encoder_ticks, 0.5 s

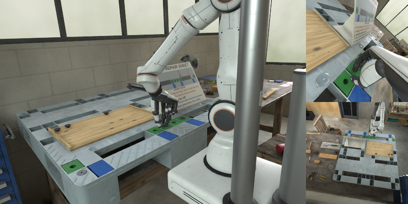R joints -11 -4 137 -65 64 99, 454 -59 1010, 1 0 -100, 27 -96 1, 32, tips 21 40 176, 34 93 178, 9 94 178, -14 59 85, -31 58 78. Torso joints 573. Base. Camera -249 589 1396, 73 -62 -28, -66 -75 -6
1925,1998,3605,1307,2776,3173,32,21,40,176,34,93,178,9,94,178,-14,59,85,-31,58,78,573,0,0,2048

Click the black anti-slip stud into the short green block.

1920,2021,3611,1303,2755,3206,34,21,40,176,34,93,178,9,94,178,-14,58,90,-30,56,83,573,0,0,2048
